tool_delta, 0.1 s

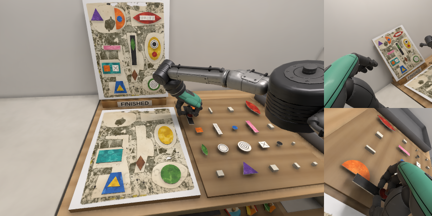R 115 380 480, 0 100 0, 99 0 12, 6, tips 17 32 106, 18 63 108, 7 43 69, -10 41 61, -22 40 55. L -401 117 129, 37 75 56, -15 64 -76, 96, tips 15 12 123, 21 -106 124, 4 -106 125, -13 -107 122, -28 -104 102. Base. Head -9 26. Camera 421, 2 58 81, 100 -3 0

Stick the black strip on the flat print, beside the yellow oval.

R479452500501499500497t500502499i500498499m500500500r500500500l500500500 L500500500 B500500500
